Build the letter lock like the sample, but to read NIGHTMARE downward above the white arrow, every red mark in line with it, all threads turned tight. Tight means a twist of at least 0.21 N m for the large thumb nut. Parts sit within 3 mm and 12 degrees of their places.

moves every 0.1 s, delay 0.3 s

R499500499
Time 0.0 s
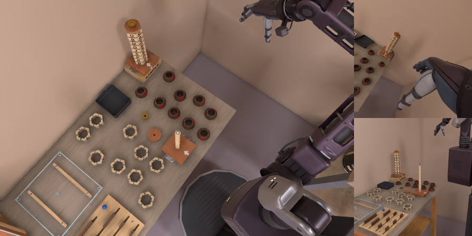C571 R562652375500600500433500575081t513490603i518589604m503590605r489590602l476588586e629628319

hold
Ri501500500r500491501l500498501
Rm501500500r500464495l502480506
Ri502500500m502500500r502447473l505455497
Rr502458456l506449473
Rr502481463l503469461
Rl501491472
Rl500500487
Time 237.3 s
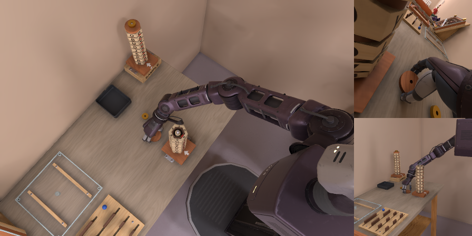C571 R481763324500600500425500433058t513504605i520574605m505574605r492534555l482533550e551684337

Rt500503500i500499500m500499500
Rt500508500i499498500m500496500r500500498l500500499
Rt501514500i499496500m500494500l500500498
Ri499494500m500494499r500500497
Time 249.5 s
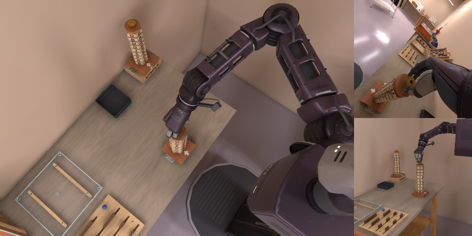C571 R506697310498600499438498421023t513521604i520555605m505557606r491536547l482535543e573637366

hold
R500501499501500499500t501510498i499495499m500495498
R500502499501503498500t501512497m500494497
R499502499501516498500i499494498
R500501499501531499500m500493498e506500502
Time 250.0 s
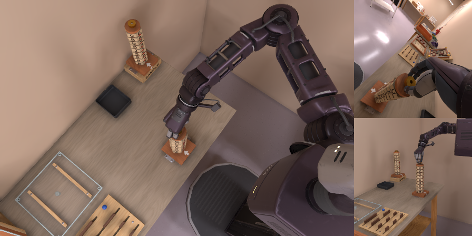C571 R506697311498600499438498421023t513521604i520555605m505557605r491536547l482535543e573637366

R501501499501542499500t501512497
R501501499500550500500t501514496i498493498m500492498
R500500500499552501500t502510498i499495499m500494498e495532497
R499500500499536502500t501502500i500498500m500498500
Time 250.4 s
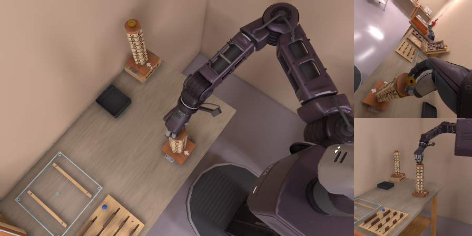C571 R506698310500600501420501440022t512522604i520555605m505557605r491536547l482535543e574637366

Rt500498500i500501500m500501500
Rt500496500i500503500m500503500
Rt500495500i500506500m500505500
Rt500486500i500516499m500514499r500500503l501498502
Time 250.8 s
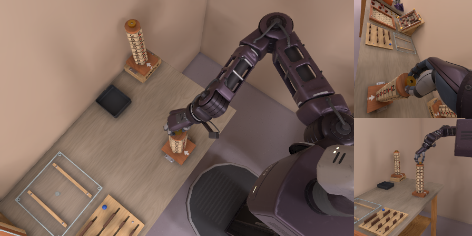C571 R506697310499600499400499491023t512521604i521556605m505558606r491536547l482535543e572646365

Rt501488500i499514500m500512500r500498505l500498504
Rt501492500i499508500m500507500r500499503l500499503
Rm500502500r500499504l500500502
Rr500499504l501500501
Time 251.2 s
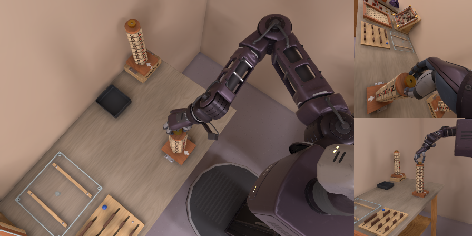C571 R506698311499600499400499492044t512511604i521568605m505568605r491536549l482534544e572646365

R500499499500495499500l501500501
R501500499501477499500l500500501
R501501499501458499500l500500501
R501500499500451500500l500500501e504475502
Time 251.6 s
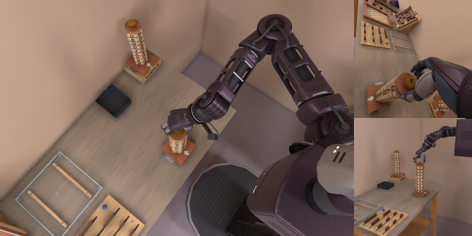C571 R506698311499600500400499491053t513506604i520572605m505572605r491534554l482533547e572646365

R499499499499453500500l500500501
R498499499500454501500l500500501
R498500498500452501500l501500501
R500499498499450500500l501500501
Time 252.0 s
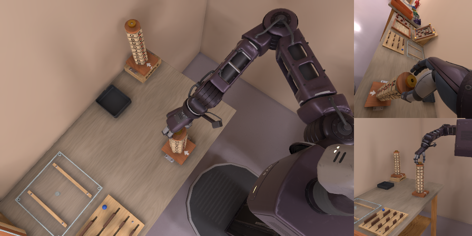C571 R506698311501600500418501443053t513506604i520572605m505572605r491534555l482533548e574638366

R501499498499447500500
R498499496499452500500l500500501
R491498492500470500500
R486499487
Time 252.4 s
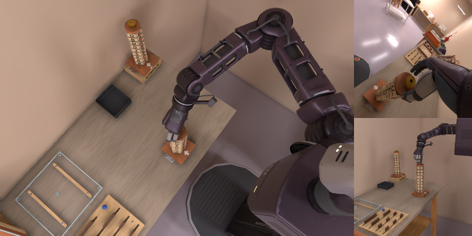C571 R506698311500600500468500405053t513506604i520572605m505572605r491534555l482533549e566643363

R485499484
R490500482e486498492
R500499481e494495497
R507499483
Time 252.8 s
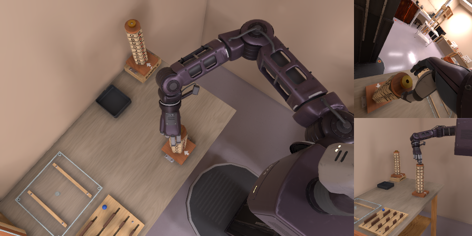C571 R502697308501600500503500400053t513506604i520572605m505572605r491534555l482533550e556645358

R507499489
R504500495
Rt503504501
Rt504504501
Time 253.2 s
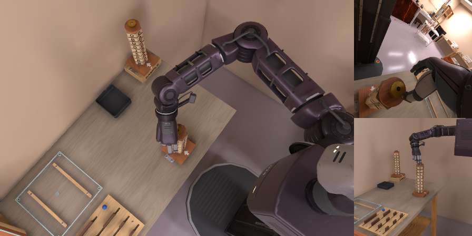C571 R502697302500600500503500400055t510504604i520572605m505572605r491534555l482533550e554644357

Rt505505501
R502500503t506506500
R502500508t507506500
R505500511t507506500
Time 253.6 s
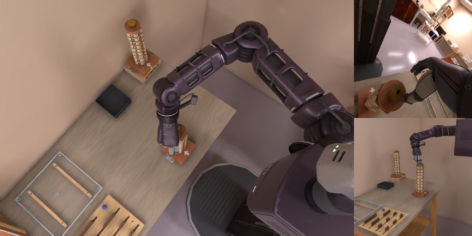C571 R502697301500600500503500400056t509503604i520572605m505572605r491534555l482533550e554644357

R510500511t507503500
R515500508t508499500
R518500503t511498501
R518500496t512501501
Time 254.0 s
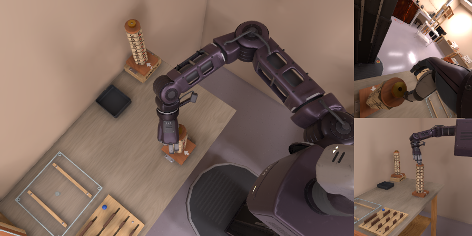C571 R502697304500600500503500400048t509511604i520572605m505572605r491534555l482533550e557644359

R515500490t510505501
R508500485
R502500485t497500500
R496500486t494498500
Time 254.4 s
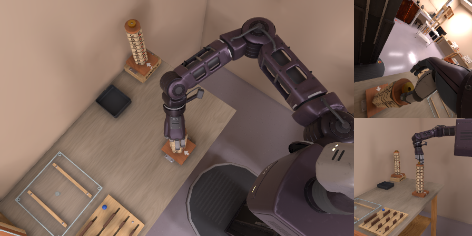C571 R509697306500600500503500400054t517506605i520572605m505572605r491534555l482533550e561644361

R492500488t494498500
R488500492t495499500e489499494
R484500496t492501499e489497494
R483500502t490500499
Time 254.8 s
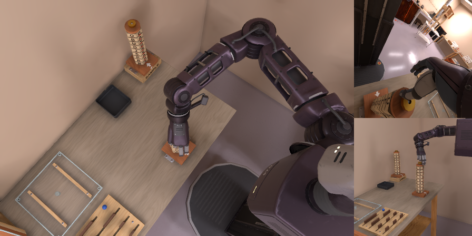C571 R509697300501600500503500400053t518506605i520572605m505572605r491534555l482533550e558644360

R484500508t488497499
R489500513t488493500
R496501516t491490500
R503501516t496488500
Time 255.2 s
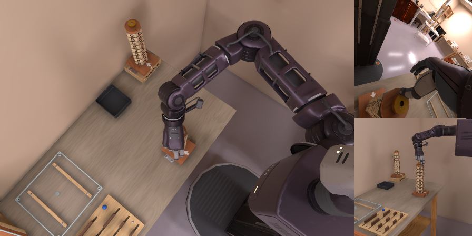C571 R504697299501600500503500400046t517514604i520572605m505572605r491534555l482533550e555644357

R509500512t500491499
R513499506t505498500
R514499501t506502501
R513500495t505504501
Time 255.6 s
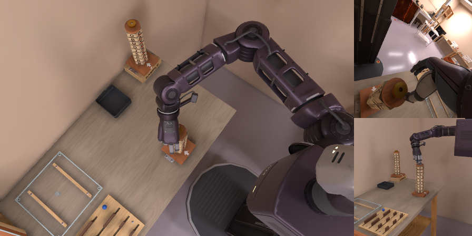C571 R503698305500600500503500400055t506504604i520572605m505572605r491534555l482533550e557644359

R512500491t504505501
R508500486500500500500t504506500
R504500484t504508500
R497500483t502509500
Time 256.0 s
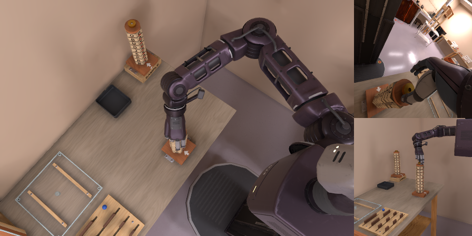C571 R508698306500600500503500400058t510502604i520572605m505572605r491534555l482533550e561644361

R492500485t499509500e487498493
R486500490t497507500
R484500496t494505500
R484500502t493501500
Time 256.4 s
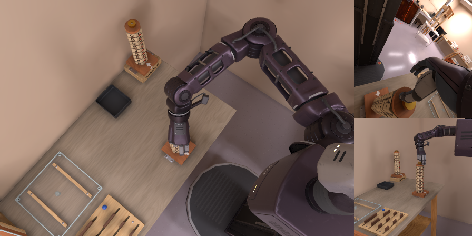C571 R509698301500600500503500400054t517506604i520572605m505572605r491534555l482533550e559644360

R486500507t492498500
R491500512t493494500
R496501515t494491500
R503501515t497488501
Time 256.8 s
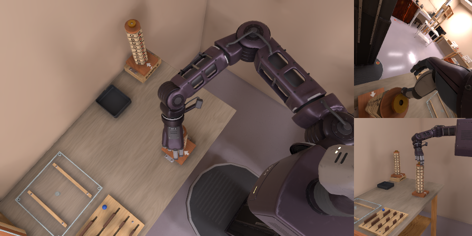C571 R504698299500600500503500400044t515516604i520572605m505572605r491534555l482533550e555644358

R508501513t501487501
R513500508t504488500
R516500502t507492500
R515500495t507497500
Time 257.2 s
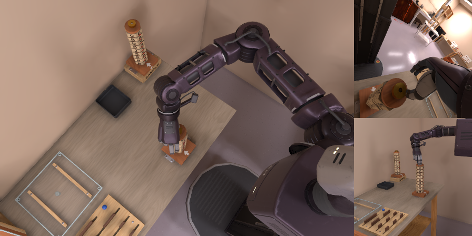C571 R503698304500600500503500400048t505511604i520572605m505572605r491534555l482533550e557645359

R512500490t505500500e505495503
R507500487t502504500e500497500
R502499485t500506500e496498498
R496499485t499507500e492499496
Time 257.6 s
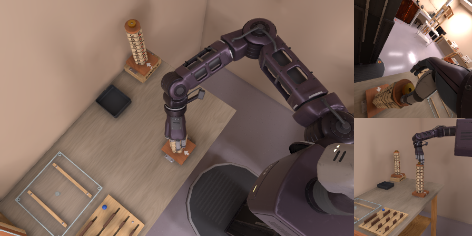C571 R509698305500600500503500400059t512501604i520572605m505572605r491534555l482533550e561644361

R492500486t498507500
R487500490t496508500
R483500495t493507500
R483500502t490504500
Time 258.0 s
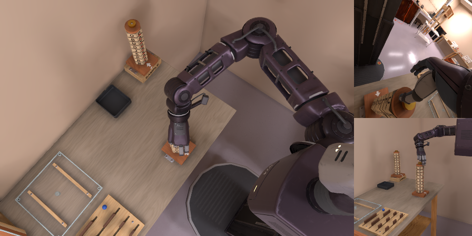C571 R509698301500600500503500400057t517502604i520572605m505572605r491534555l482533550e559644360

R485500508t489499500
R491501509t491496500
Rt494493500
Rt498491500
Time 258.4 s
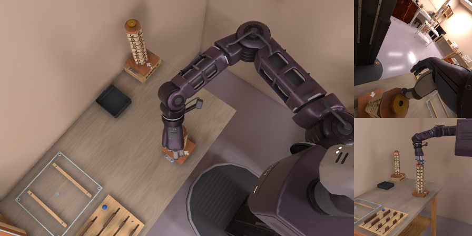C571 R504698299500600500503500400045t514514604i520572605m505572605r491534555l482533550e555644358

Rt503495500
Rt505496500
R500499500t506497501
R500500506t506497501
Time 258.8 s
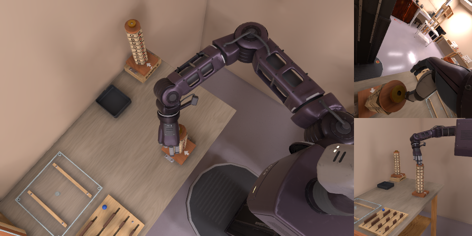C571 R502698301500600500503500400051t507509604i520572605m505572605r491534555l482533550e555645358

R503500511t506497501
R507500513t506495500
R512500510t507495500
R516500504t508497500
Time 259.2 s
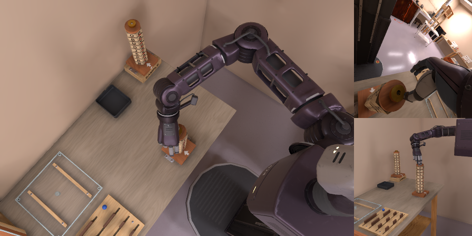C571 R502698303500600500503500400051t509509605i520572605m505572605r491534555l482533550e556645358

R517500498
R514499492t505502500
R509499489t500503500e503495502
R504500487t497503500
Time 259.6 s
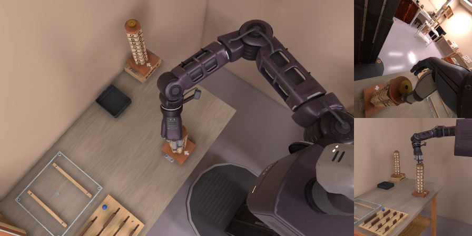C571 R506698306500600500503500400057t514502605i520572605m505572605r491534555l482533550e561645361

R499500485t496503500
R494500485t496503500
R489500488t495504500
R485500493t493504500
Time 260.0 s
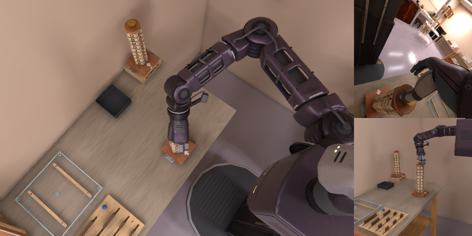C571 R510698303500600500503500400056t516504604i520572605m505572605r491534555l482533550e560644361

R483500499t490503500
R483500506t489500499
R487501511t490495499
R494501515t493492499
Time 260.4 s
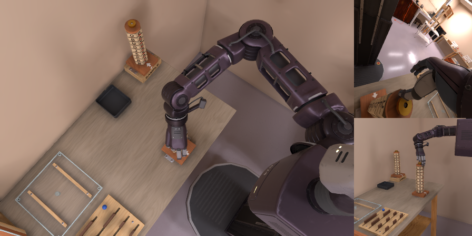C571 R507698299500600500502500400049t519511605i520572605m505572605r491534555l482533550e556644358

R500501515t496490500
R506500513t500490500
R511500509t503493500
R514499503t504496500
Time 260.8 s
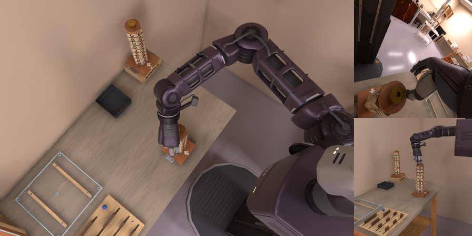C571 R502698303500600500503500400048t506512604i520572605m505572605r491534555l482533550e556645358

R514500498t505500501e511496506
R513500493t505503501
R510500488t505505501
R505500485t503506501
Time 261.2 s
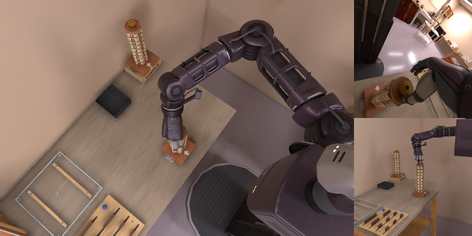C571 R506698306500600500503500400058t508502604i520572605m505572605r491534555l482533550e561645361

R500500484t503507501
R494500485t501508500
R489500487t498509500
R485499492t496508500
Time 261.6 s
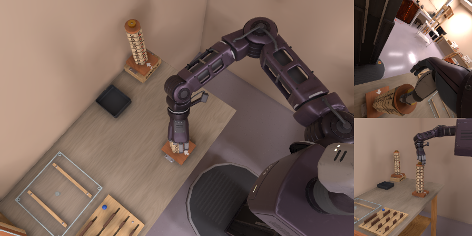C571 R510698303500600500503500400058t515501604i520572605m505572605r491534555l482533550e560644361

R483499498t492506500
R484500505t491502500
R488501508t490497499
R493501507t492494500
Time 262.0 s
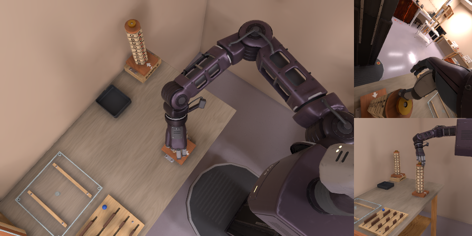C571 R506698299500600500502500400048t520512605i520572605m505572605r491534555l482533550e556645358

Rt495490500
Rt498489500
Rt500489500
Rt502493500
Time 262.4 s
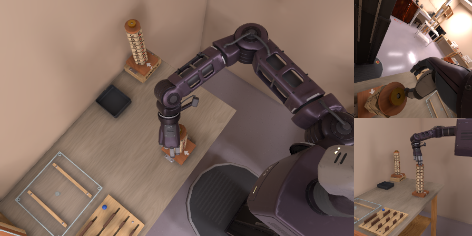C571 R502698301500600500503500400044t509515604i520572605m505572605r491534555l482533550e555645357

Rt503495500
R501499501t504497500
R501499506t505498500
R503499511t506498500
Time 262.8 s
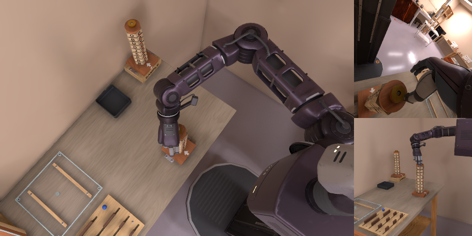C571 R502698301500600500503500400055t508505604i520572605m505572605r491534555l482533550e555645357

R507500512e510498506
R512500510t507498500e512497507
R515500504t507499500e512496507
R516499498t507501501
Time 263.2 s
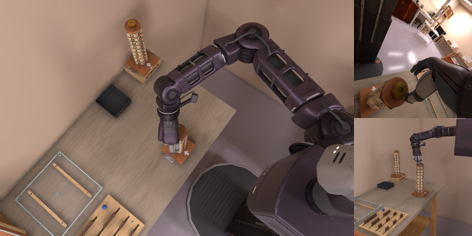C571 R503698305500600500503500400055t509505604i520572605m505572605r491534555l482533550e557645359

R513499493t504502501
R509500489t501503501
R504500486t497503500
R500500485
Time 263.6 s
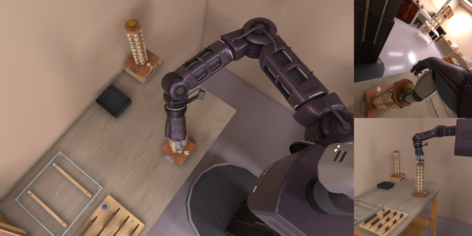C571 R509698305500600500503500400056t516504605i520572605m505572605r491534555l482533550e561644361

R494500486t496502500
R489500488t496502500
R485500492t494503500
R483500498t490504500
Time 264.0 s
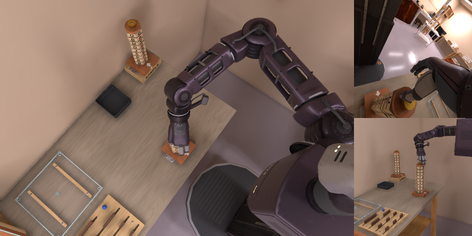C571 R509698301500600500503500400055t517504605i520572605m505572605r491534555l482533550e559644360

R483500505t489502500
R484501510t487497499
R484501514t488493499
R491501518t491489499
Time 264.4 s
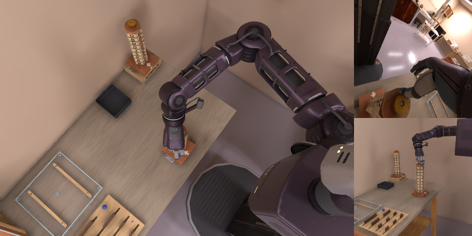C571 R505698299500600500502500400045t517514605i520572605m505572605r491534555l482533550e555645358

R509500521t498492500e515498509
R520499522t505505501i500495500m500495500e524496514
R517498516t506506501e520496511
R506498508500494500500t505505500i500495500m500495500
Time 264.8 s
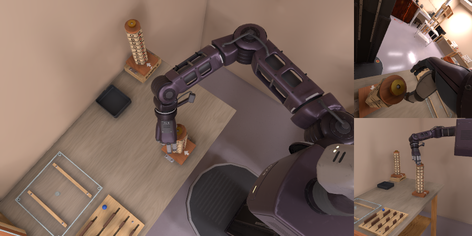C571 R502699306500600500503500400053t506506604i520572605m505572605r491534555l482533550e556646358

R500500502500479500500t502500500i500499500m500499500e484494492
R498500499500465500500t501507499i500496499m500496499l500500499e472484485
R499499498501458500500t501502500i500499500m500499500l501500500
R500499498501457500500t501510499i500495500m500494499r500500499l501500499
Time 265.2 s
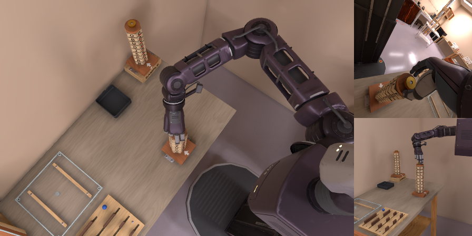C571 R506698311500600499513499401043t512512604i520567605m505567605r491534555l482533550e559644360

R501500498501457500500t500499500i500500501m500500501r501500500l500500501e461453466
R500499500500463500500i500501500m500501500e464447463
R499499500500478500500t499496501i500502500r500500501
R500499499500492500500m500501500e493489490
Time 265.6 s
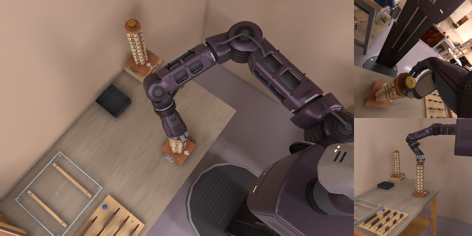C571 R506698311500600500565500424033t513518604i520563605m505563605r492534555l482533550e545634351

Rt500499500
Rt500506500i500495500m500495500
hold
R500500498i500495500m500495500
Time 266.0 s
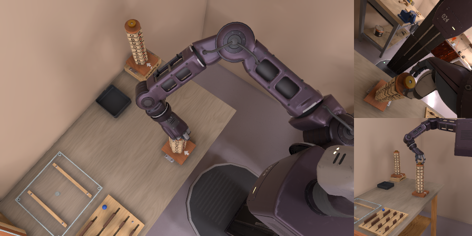C571 R506698311500600500579500438039t512514605i520565605m505565605r492534556l482533551e540625344

Rt500505500i500495500m500495500
Rt500505500i500495500m500495500
Rt500501500i500495500m500498500
Rt500504499i500498499
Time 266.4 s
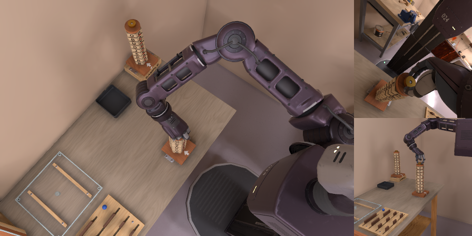C571 R506698311500600500578500438027t513520605i520559605m505559605r492534556l482533551e540625344

Rt501514496i499494498m500494498r500500498l501500498
Rt502523493i499491497m500490496
Rt503525491i498488496m499488495r500500497l501500498
R501499498500508500500l501500498
R501500498500529500500r500500498
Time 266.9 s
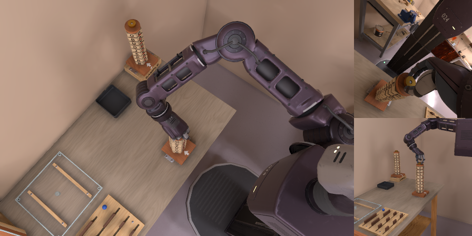C571 R506698311500600500578500438023t512522604i520557605m505558605r492534554l482533549e540625344

R501500498500548500500r500500498l500500498
R501499499500558500500r500500498l500500498e543511537
R501499499500559500500e547513536
R501500499500560500500i499488497r500500498l500500498e544508529
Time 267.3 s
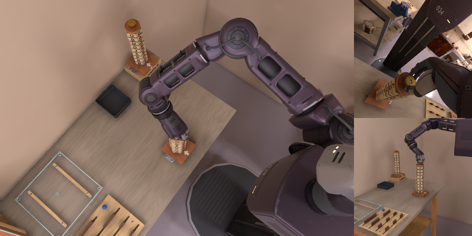C571 R506698311500600500562500421021t512522604i520557605m504556605r492534552l483533547e542625346

R500500499500559500500
R500500498500560500500e521463502
R500500498500555501500i498487496r500501498l500501499
R500499498500543501500
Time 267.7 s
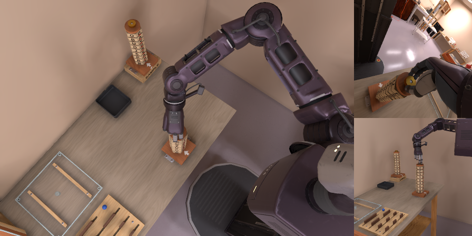C571 R506698311501600500477501403021t512523604i520557605m504557605r492533549l482533545e562627360

R500499499500526500500e485455472
R499499499500512500500
hold
R500499499r499501499l500501499
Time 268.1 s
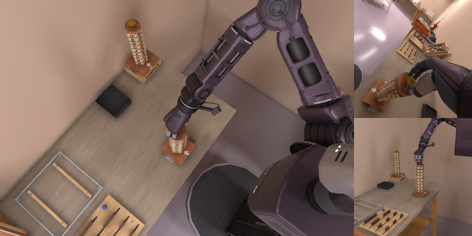C571 R506698311500600500427500432021t512523604i521557605m504557605r492534548l482534544e560606352

hold
hold
Rt502513496i499493498m501494498
Rt500501500i500499500m500499500
R500499499t500498500i500502500m500502500
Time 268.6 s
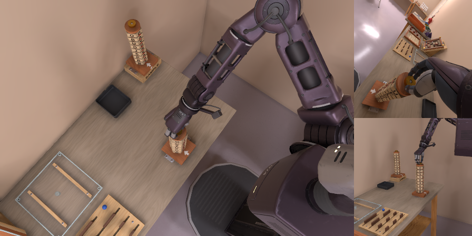C571 R506698311500600500425500434022t512522604i521557605m505557605r491535547l482535543e559604350

Rt500496500i500504500m499504500
Rt500491500i500509500m500509500r500500501l500499502
Rt500485500i499514500m500514500r501499505l500499503
Rt500488500i499510500m501510500r500499504l501498503
Rt501494500l501499504
Rr500500502
